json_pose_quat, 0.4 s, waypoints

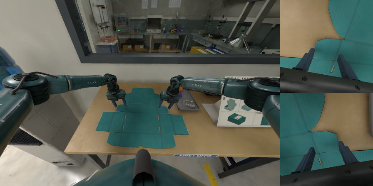R 553 -156 40, 0 17 -99, -2 -99 -17, 60. L 561 153 39, -1 -16 -99, -1 -99 16, 60. Base. Head 2 40. Camera 114 2 526, 77 2 -64, 3 -100 0
{"right": {"position": [0.553, -0.156, 0.040], "rotation": [0.083, -0.996, 0.012, -0.001], "gripper": 0.060}, "left": {"position": [0.561, 0.153, 0.039], "rotation": [0.079, 0.997, -0.006, -0.004], "gripper": 0.060}, "base": [0.000, 0.000, 0.000], "head": [0.028, 0.697]}

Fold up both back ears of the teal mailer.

{"right": {"position": [0.554, -0.166, 0.024], "rotation": [0.164, -0.986, 0.011, -0.001]}, "left": {"position": [0.561, 0.162, 0.023], "rotation": [0.162, 0.987, -0.007, -0.003]}, "head": [0.029, 0.696]}
